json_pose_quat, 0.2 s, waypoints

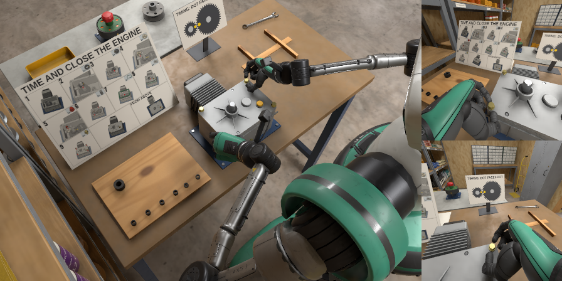R 517 -93 1001, 30 48 -82, 85 -53 -1, 12, tips 18 28 107, 18 66 107, 7 44 74, -10 40 66, -22 40 59. L 390 84 1001, 36 -45 -82, -78 -63 0, 11, tips 18 -28 107, 17 -66 108, 6 -44 74, -10 -40 66, -21 -39 59. Base. Camera 5 471 1926, 39 -32 -87, -63 -78 0
{"right": {"position": [0.517, -0.093, 1.001], "rotation": [0.146, -0.836, -0.462, -0.259], "gripper": 0.012, "thumb": [0.018, 0.028, 0.107], "index": [0.018, 0.066, 0.107], "middle": [0.007, 0.044, 0.074], "ring": [-0.010, 0.040, 0.066], "little": [-0.022, 0.040, 0.059]}, "left": {"position": [0.390, 0.084, 1.001], "rotation": [0.130, 0.859, -0.413, 0.273], "gripper": 0.011, "thumb": [0.018, -0.028, 0.107], "index": [0.017, -0.066, 0.108], "middle": [0.006, -0.044, 0.074], "ring": [-0.010, -0.040, 0.066], "little": [-0.021, -0.039, 0.059]}, "base": [0.000, 0.000, 0.000]}

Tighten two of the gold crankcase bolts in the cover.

{"right": {"position": [0.517, -0.094, 1.001], "little": [-0.021, 0.040, 0.059]}, "left": {"position": [0.390, 0.084, 0.998], "rotation": [0.111, 0.886, -0.356, 0.276], "ring": [-0.010, -0.040, 0.065]}}
